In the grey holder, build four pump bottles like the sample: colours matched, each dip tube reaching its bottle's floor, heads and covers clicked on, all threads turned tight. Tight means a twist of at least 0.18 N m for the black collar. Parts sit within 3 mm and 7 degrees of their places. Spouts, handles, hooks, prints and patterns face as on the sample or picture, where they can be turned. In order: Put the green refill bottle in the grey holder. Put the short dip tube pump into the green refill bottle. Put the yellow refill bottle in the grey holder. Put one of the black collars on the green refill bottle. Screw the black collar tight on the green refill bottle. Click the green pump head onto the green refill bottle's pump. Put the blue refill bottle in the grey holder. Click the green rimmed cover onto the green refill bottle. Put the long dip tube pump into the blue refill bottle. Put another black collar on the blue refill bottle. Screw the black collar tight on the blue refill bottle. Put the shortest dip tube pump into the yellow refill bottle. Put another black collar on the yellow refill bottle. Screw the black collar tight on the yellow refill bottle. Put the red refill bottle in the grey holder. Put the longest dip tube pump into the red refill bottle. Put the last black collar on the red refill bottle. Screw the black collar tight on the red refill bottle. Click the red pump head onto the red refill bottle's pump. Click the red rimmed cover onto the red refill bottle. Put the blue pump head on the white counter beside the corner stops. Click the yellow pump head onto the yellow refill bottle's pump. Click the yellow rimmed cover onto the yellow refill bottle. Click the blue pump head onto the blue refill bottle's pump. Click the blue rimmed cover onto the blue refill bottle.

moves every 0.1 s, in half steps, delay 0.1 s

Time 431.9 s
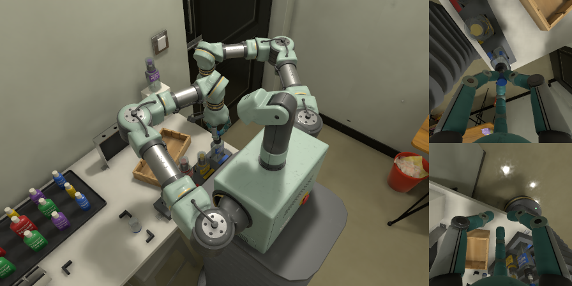C550 R488730504500600500572500430028t500478647i519511646m481511647e558671505 L498721448502600503423500564011t500515646i509495646m486493646e442659402

hold
hold
L501508497t499485492i483509489m520511488
L501516497t499476485i473515478m529516478
L500524496t499473482i469517473m533519473
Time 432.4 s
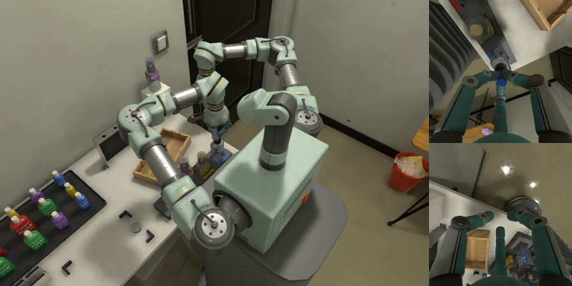C550 R488730504500600500572500430028t500478647i519511646m481511647e558671505 L498722448502600503423500564011t500514646i509495646m486493645e442660402

L500526496t499474484
L498522496t499475484
Lt499475485
Lt500475484i469518473m533519474
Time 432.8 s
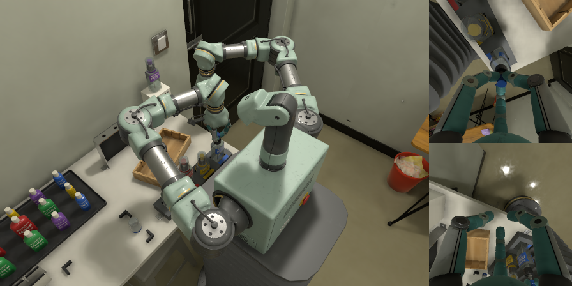C550 R488730503500600500572500430028t500478647i519511646m481511647e558671505 L498724448502600503423500564009t500513644i508495645m486493645e442661402

hold
hold
L500504496t500487493i483510488m519510489
L500494496t500500501i499500500m500501500
L500482496t500501500i501499500m499500500
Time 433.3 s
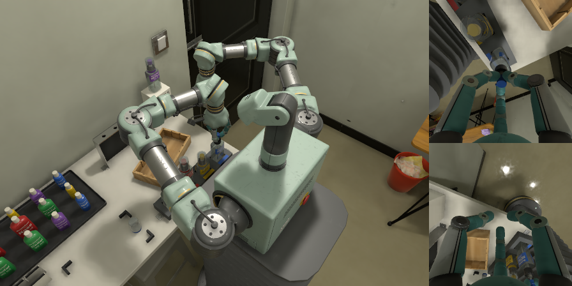C550 R488730503500600500572500430028t500478647i519511646m481511647e558671505 L498723448502600503423500563010t500513644i508496645m486492645e441661402

L500472496t500502500i502499500m498499500
L500462496t500503499i502499499m498499500
L500458496t500503499i502499499m497499499
L500468496i502499500m498499500
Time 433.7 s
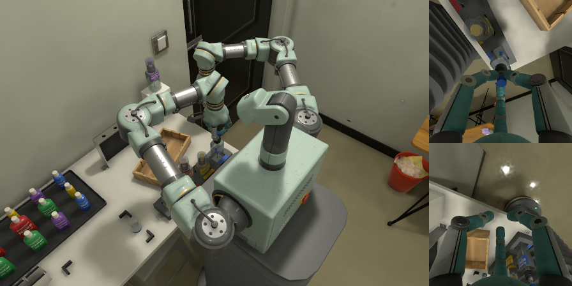C550 R488731504500600500572500430028t500478647i519511646m481511647e558671505 L497721448502600503423500564015t500516645i511494645m484491646e442659402

Li505497501
L501494497t500502501i506497501
Lt500503502i506497501m499499501
Li504498501
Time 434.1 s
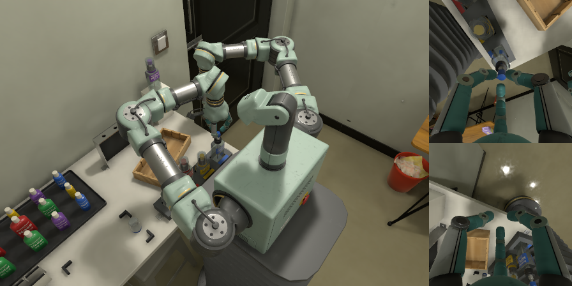C550 R488730504500600500572500430028t500478647i519511646m481511647e558671505 L497716448502600503423500563022t500519645i515491645m482490646e442656401

Lt500502501
hold
Lt500501500i501499500
hold
Lt500496500i497502500m503502500
L501498497m504502500
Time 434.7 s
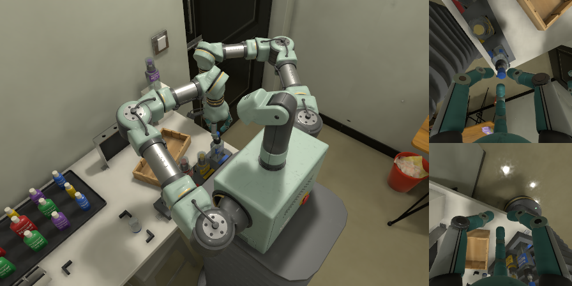C550 R488730504500600500572500430028t500478647i519511646m481511647e558671505 L498716448502600503423500563028t500522646i519489646m481489646e442656401

L502496499498500501500t500495500i496502500m504502500
L503494501t500495500i496502500m504502500
L503494501497500503500t500495500i496502500m504502500
L503494501t500495500i496502500m504502500
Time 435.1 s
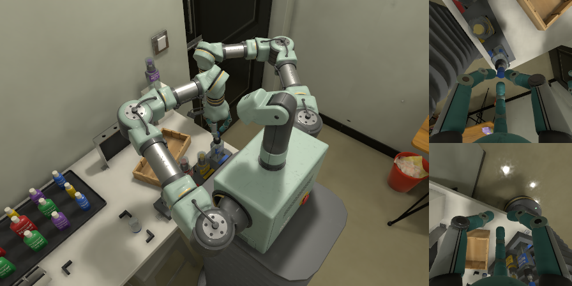C550 R488730504500600500572500430028t500478647i519511646m481511647e558671505 L498716448502600502423500563017t500516646i515492646m485492647e443656402

L503494501497500503500t500495500i496502500m504502500
Lt500495500i496502500m504502500
Lt500495500i496502500m504502500
L501502497t500495500i496502500m505503500
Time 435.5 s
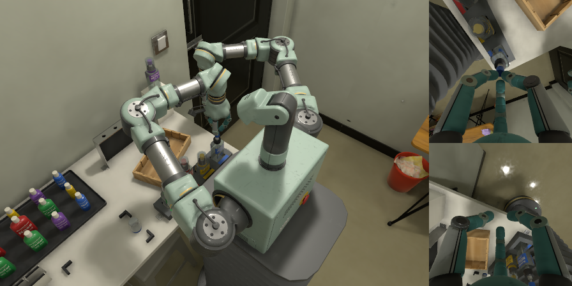C550 R488730504500600500572500430028t500478647i519511646m481511647e558671505 L498715449500600500423500563007t500510647i511494647m490494647e445654403

L500508496t500495500i496503500m505503500
L500514496i496503500m505503500
L500518496i495503499
L501520497t500495497i494503497m506504496
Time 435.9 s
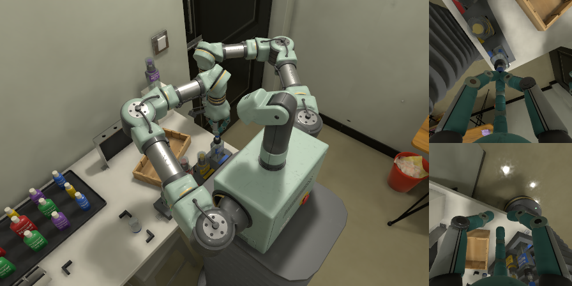C550 R488730504500600500572500430028t500478647i519511646m481511647e558671505 L498717449500600500423500563000t500507648i508495647m493495648e445655403

L501524497t500483490i481511486m520512485
L501530497t500473482i469518473m532519471
L501532497t500469477i465521465m538523462
L500528496
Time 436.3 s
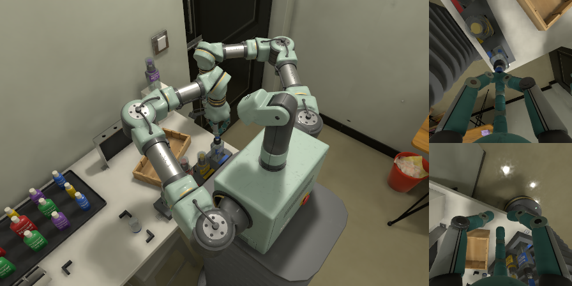C550 R488730503500600500572500430028t500478647i519511646m481511647e558671505 L498719449500600501423500563000t500504646i505495645m494495647e445657403

Lm536522463
Li467522467
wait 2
L500512494t500475482i470520472m533520468
L500502494t500492492i486511487m517511485
L500494494t500512500i507498499m495498497
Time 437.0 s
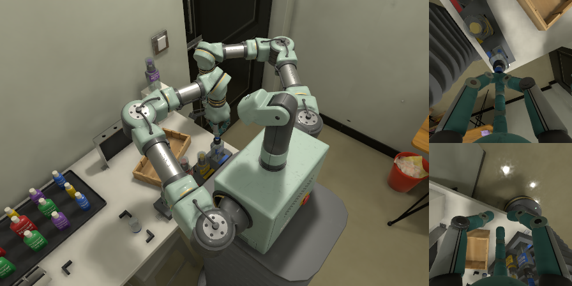C550 R488730503500600500572500430028t500478647i519511646m481511647e558671505 L498719449500600501423500563000t500503645i504495645m494495647e445657403

L500486496t500518501i515493501m486493499
L500480496m487492501
L502478495
hold
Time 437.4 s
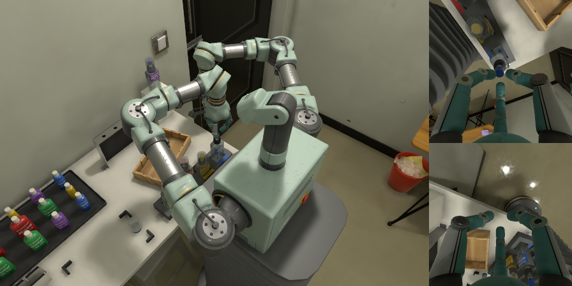C550 R488731504500600500572500430028t500478647i519511646m481511647e558671505 L498718449500600500423500563020t500519646i515491645m485491645e445656403

hold
hold
hold
hold
hold
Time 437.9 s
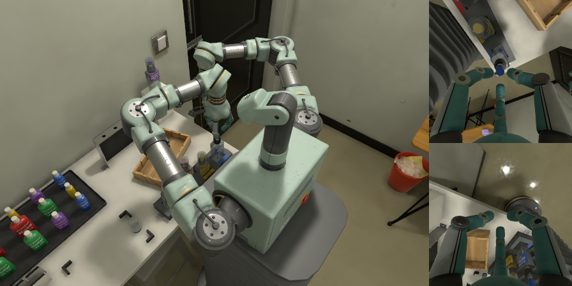C550 R488730504500600500572500430028t500478647i519511646m481511647e558671505 L498716449500600500423500563029t500522646i519488646m481489646e445655403

L500496496
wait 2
L483484490t500509500i508496500m492496500
L463470483t500517500i514492500m485492500
L430464466
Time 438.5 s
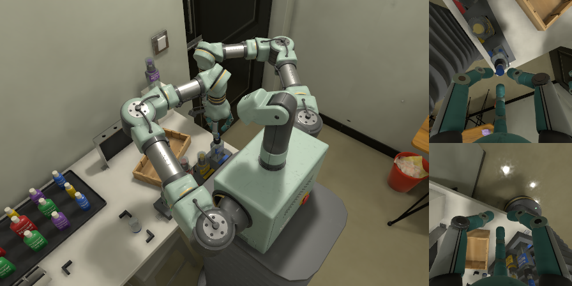C550 R488730504500600500572500430028t500478647i519511646m481511647e558671505 L498716449500600500423500564032t500524646i521488646m480488646e445654402

L408468451
L394476438e417494420
L392482432m499499500
L394490427
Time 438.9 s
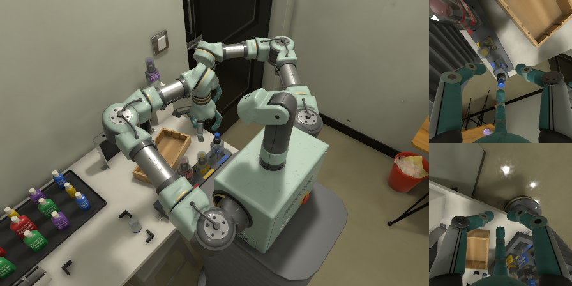C550 R488730504500600500572500430028t500478647i519511646m481511647e558671505 L483710442500600500423500563061t500539646i533481646m466481646e434651392

L396494422500498500500
L400500416
L403502412
L408508408498498501500
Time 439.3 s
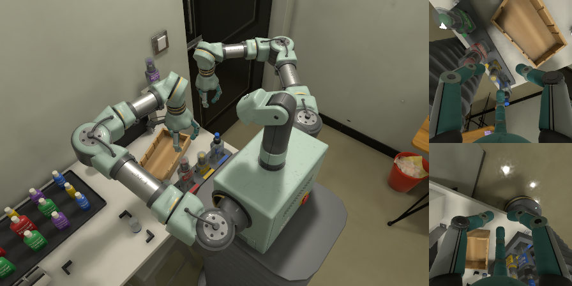C550 R488730504500600500572500430028t500478647i519511646m481511647e558671505 L465709429501600501422500563062t500539646i533481646m466480646e420651374

L412512407
L416518403
L420522401
L425528397
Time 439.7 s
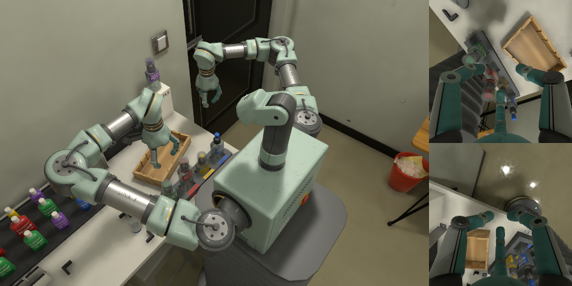C550 R488730504500600500572500430028t500478647i519511646m481511647e559671505 L450711415501600500422500562062t500539646i533481646m466480646e411653354

L430534395500498500500
L437542394
L442550396
L450562400
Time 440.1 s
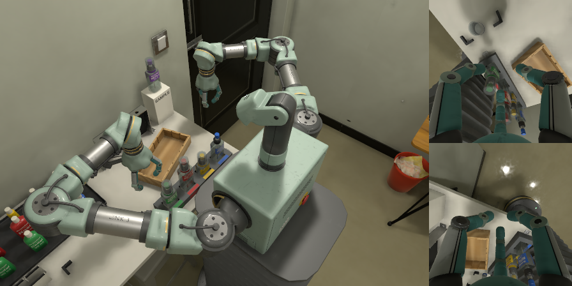C550 R488730503500600500572500430028t500478647i519511646m481511647e559671505 L436718395501600501421500561062t500539646i533481646m466480646e406658331

L458572405498498501500
L469582420
L478588436
L488580460
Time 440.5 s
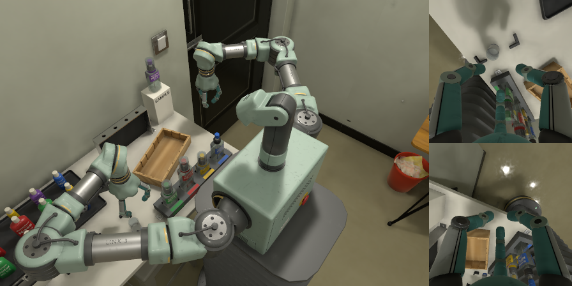C550 R488730503500600500572500430028t500478647i519511646m481511647e558671505 L427730378501600500421500561062t500539646i533481646m466480646e407666311

L495566478
L499538492
L501516497
hold
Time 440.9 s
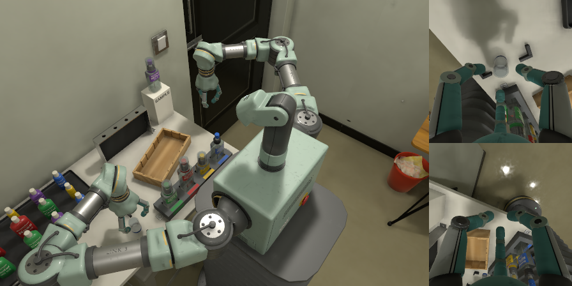C550 R488730503501600500572500430028t500478647i519511646m481511647e558671505 L425742373501600500421501561062t500539646i533481646m466480646e407673306

hold
hold
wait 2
L503498503
hold
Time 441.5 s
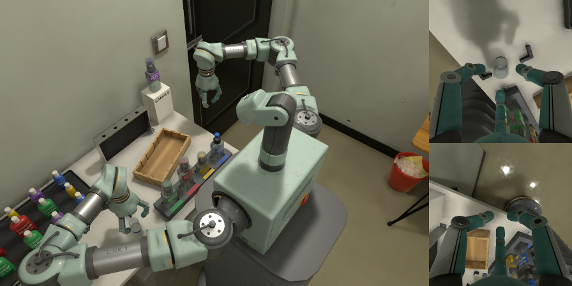C550 R488730503500600500572500430028t500478647i519511646m481511647e558671505 L425743373500600500421500561062t500539646i533481646m466480646e407674306

hold
hold
hold
L502514499501500502500t500495500i496502500m504502500
L502532499
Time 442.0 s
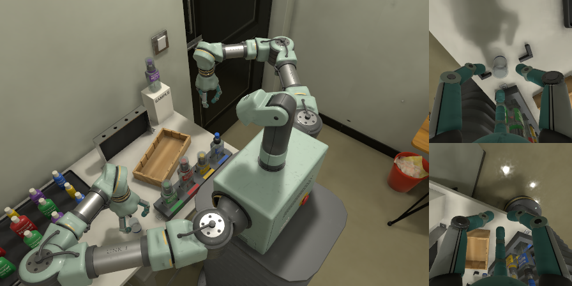C550 R488730503500600500572500430028t500478647i519511646m481511647e558671505 L426743374500600500421500561062t500539646i533481646m466480646e407674307

L502546499t500495500i496502500m504502500
L501548497t500495500i496502500m504503500
L501542497t500495500i496502500m504503500
L503534497t500495500i496502500m504502500
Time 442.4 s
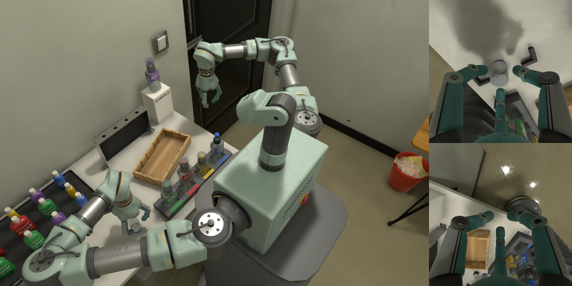C550 R488730503500600500572500430028t500478647i519511646m481511647e558671505 L426751374500600500421500561050t500532646i529483646m471483646e407677307

L502520499t500495500i497502500m504502500
L502508499t500495500i497502500m504502500
Lt500495500i497502500m504502500
Lt500496500i497502500m504502500
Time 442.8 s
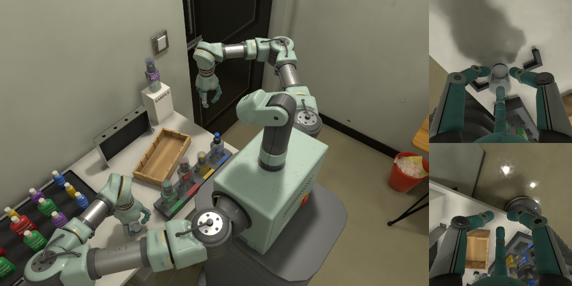C550 R488730503500600500572500430028t500478647i519511646m481511647e558671505 L426755374500600500421500561039t500526646i525485646m476486646e407680308

Lt500496500i497502500m504502500
Lt500495500i497502500m504502500
Lt500501500i501500500m504503500
Lt500497499i496502499m503502499
Lt500492497i490506496m509506496
Lt500488495i485509493m513508493
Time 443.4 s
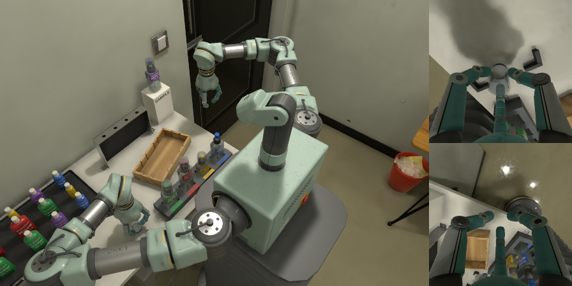C550 R488730503500600500572500430028t500478647i519511646m481511647e558671505 L426755374500600500421500561033t500523647i524486647m480488647e407680308

Lt500491496i488507495m510506495
hold
hold
L502474499
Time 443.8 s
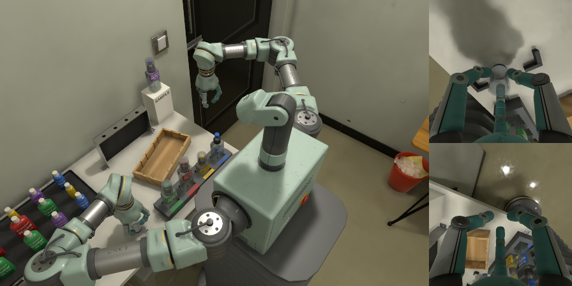C550 R488730503500600500572500430028t500478647i519511646m481511647e558671505 L426755374500600500421500561030t500521646i522487646m480489646e407680308

L502450499
L502424499
L504418500e501452497
L509420518
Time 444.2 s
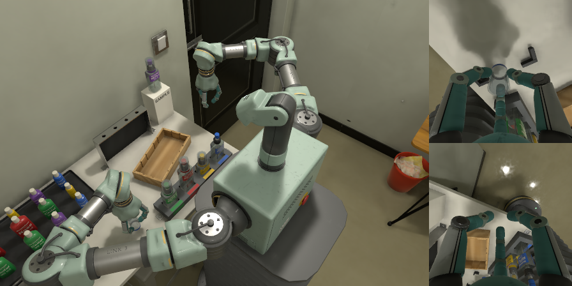C550 R488730503501600500572500430028t500478647i519511646m481511647e558671505 L426748374500600500421500561030t500521646i522487646m480489646e407677307

L516428539
L528434568
L540436592m510504496
L552436604
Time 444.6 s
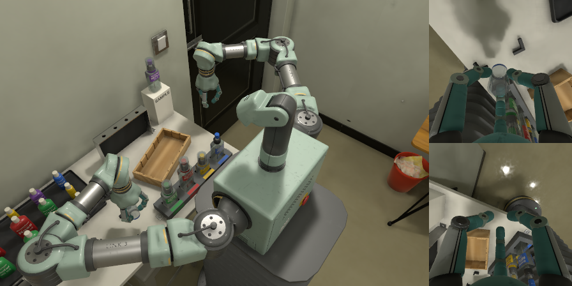C550 R488730503500600500572500430028t500478647i519511646m481511647e558672505 L427737378500600500421499561030t500521646i522487646m480489646e406669313

L560438607
L564442603
L570446601
L575448599i489508495m511505495
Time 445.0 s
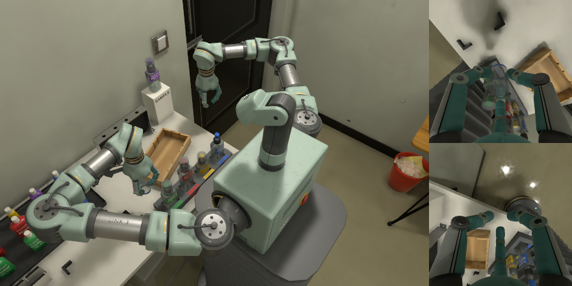C550 R488730504501600500572500430028t500478647i519511646m481511647e558672505 L437725398500600500421500561030t500521646i522487646m481489646e405662336

L578450595
L582452594t500491497i488508495m512505495
L585454590t500491496i487508494
L592456587
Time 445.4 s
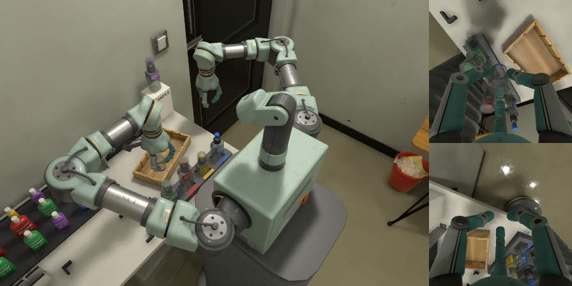C550 R488730504500600500572500430028t500478647i519511646m481511647e558671505 L450716416500600500421500561030t500521646i522488646m481488646e411657358

L595458584t500490496i486508494m512506494
L600460580m512507494
L602464575
L607468570i485509493m513507494
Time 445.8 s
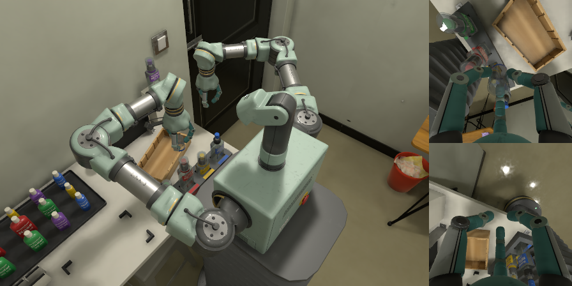C550 R488730504500600500572500430028t500478647i519511646m481511647e559671505 L467709432499600500421500561030t500521646i522488646m481488646e422651378

L609472565t500489495
L609482559
L602492549i484509493
L582508535m514507493
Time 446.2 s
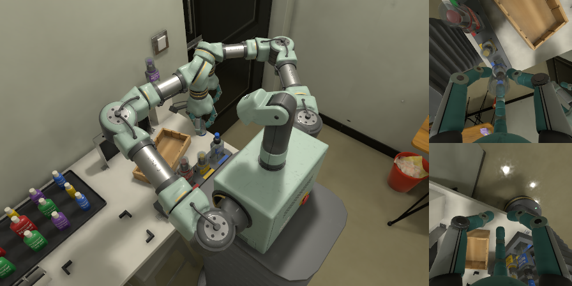C550 R488730504500600500572500430028t500478647i519511646m481511647e558671505 L486704444499600499421500561029t500521646i522488646m481489646e437648394

L556524520
L527536508
L509538501
L500526496
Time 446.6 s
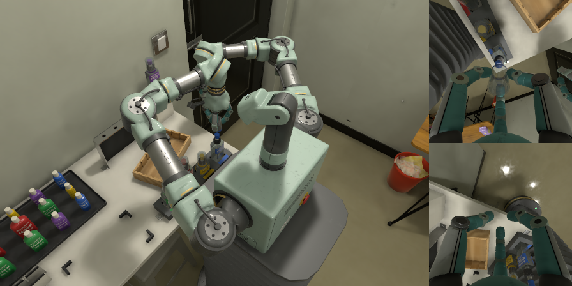C550 R488730504500600500572500430028t500478647i519511646m481511647e558671505 L498708450499600500421500561029t500521646i522487646m481489646e446650402

hold
hold
hold
hold
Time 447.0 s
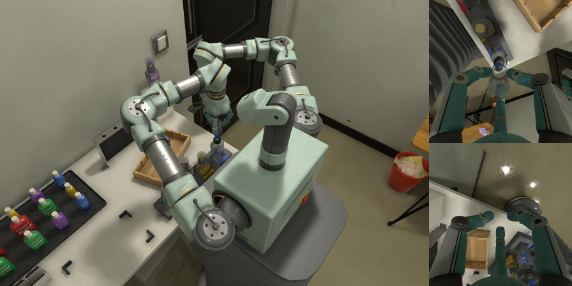C550 R488730504500600500572500430028t500478647i519511646m481511647e558671505 L498711450500600500421500561029t500521646i522487646m481489646e446652403

hold
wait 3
L500498496
L500498494
hold
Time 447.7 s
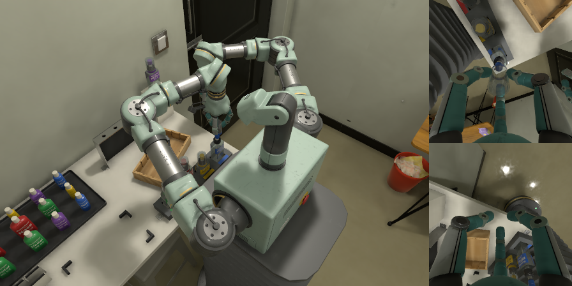C550 R488730504500600500572500430028t500478647i519511646m481511647e558671505 L498711449500600500421500561029t500521646i522487646m481489646e446653402

hold
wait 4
L501506497
L501514497498500501500
L501526497
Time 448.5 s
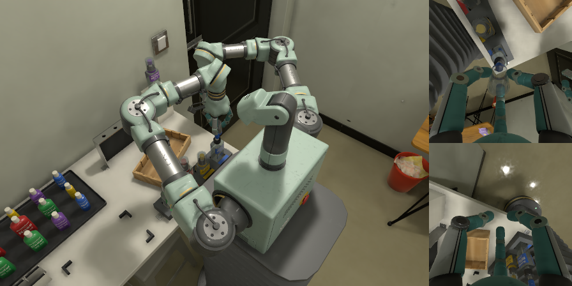C550 R488730504500600500572500430028t500478647i519511646m481511647e558671505 L498712449500600500421500561029t500521646i522487646m481489646e445653402

L501532497i484510492m514506494
L500534496
L500530496
L500522496
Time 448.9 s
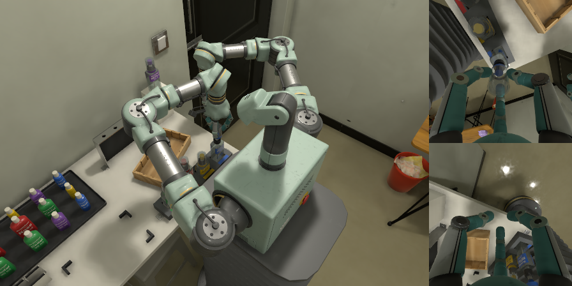C550 R488730504500600500572500430028t500478647i519511646m481511647e558671505 L498717449499600499421500561029t500521646i522488646m481488646e445656403

L500516496
L501512497
L501510497
L501506497
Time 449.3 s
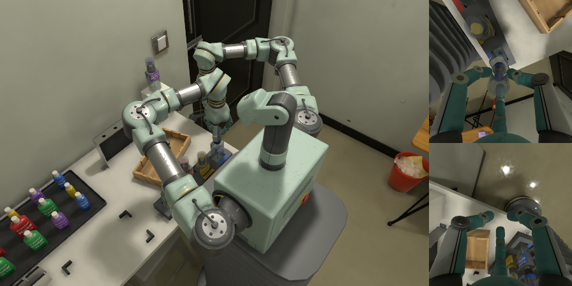C550 R488730504500600500572500430028t500478647i519511646m481511647e558671505 L498721449499600499421500561030t500521646i522488646m481488646e445659404

hold
Lt501489495i482509491
hold
hold
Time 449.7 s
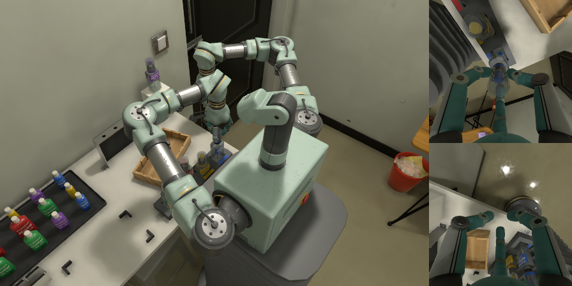C550 R488730504500600500572500430028t500478647i519511646m481511647e558671505 L498722449499600499421500561030t500521646i522488646m481488646e445660404

L500508496t501482491i475515485m524512486
L500516496t501475486i467519477m532517478
L500526496t501475485i467520476m532517477
L499528498t501475486i466519476
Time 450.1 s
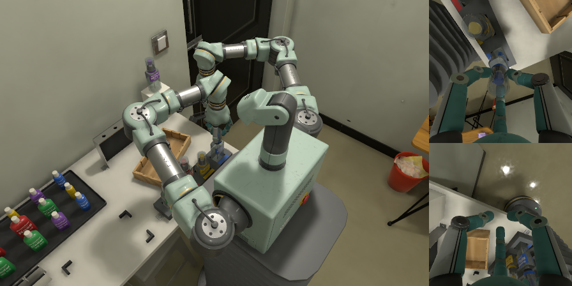C550 R488730504500600500572500430028t500478647i519511646m481511647e558671505 L498724449499600499421500561028t500520645i522488646m481489646e445660404

L501528497t501476486m532516478
L501526497t501476486
L500530496
L501534497t500475486i467519478m531518478
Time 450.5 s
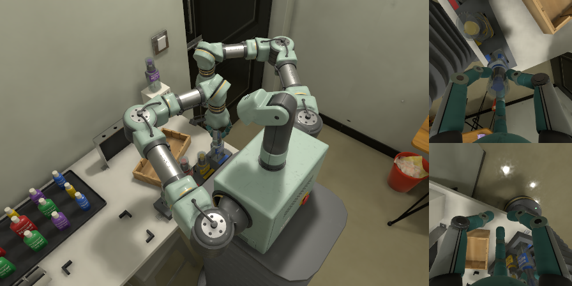C550 R488730503500600500572500430028t500478647i519511646m481511647e558671505 L498727449499600499420500561028t500519645i522488645m482489645e444663405

hold
hold
L500532496
hold
